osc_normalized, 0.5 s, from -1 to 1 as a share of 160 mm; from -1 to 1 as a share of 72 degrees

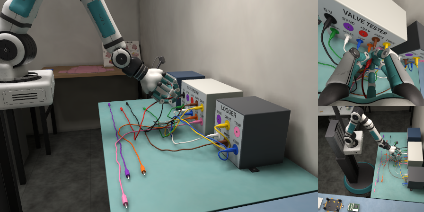R 606 -131 141, 77 -17 -61, -44 -84 -32, 6, tips 0 -10 142, 12 -4 144, 5 7 141, -5 12 143, -12 -7 144. Base. Camera 217 -1003 393, 33 90 -29, 94 -35 -1

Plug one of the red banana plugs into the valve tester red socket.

[0.279, 0.264, -0.103, -0.078, -0.080, 0.113, 1.00, 0.000, 0.000, 0.000, 0.000, 0.000, 0.000, 0.000, 0.000, 0.000, 0.000, 0.000, 0.000, 0.000, 0.000, 0.000, 0.000, 0.000, 0.000]
